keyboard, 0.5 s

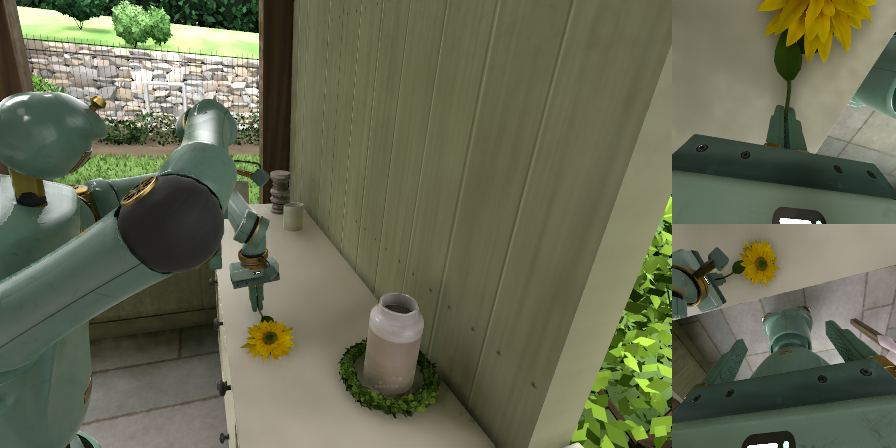R -200 295 613, 0 100 0, 34 0 -94, 110. L -161 543 807, 5 100 3, -91 6 -41, 3. Camera 570, 3 36 93, 100 -7 0

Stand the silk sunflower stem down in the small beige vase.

L> r38 x3
